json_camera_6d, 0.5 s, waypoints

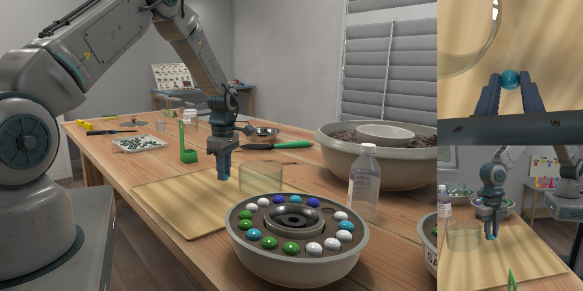R 16 85 959, 2 96 27, -51 25 -82, 23. Camera 398, -2 -96 -27
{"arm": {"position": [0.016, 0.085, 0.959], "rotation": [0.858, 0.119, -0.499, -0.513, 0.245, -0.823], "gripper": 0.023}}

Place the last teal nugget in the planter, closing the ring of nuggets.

{"arm": {"position": [0.065, 0.023, 0.872], "rotation": [0.804, 0.137, -0.578, -0.593, 0.230, -0.771], "gripper": 0.000}}
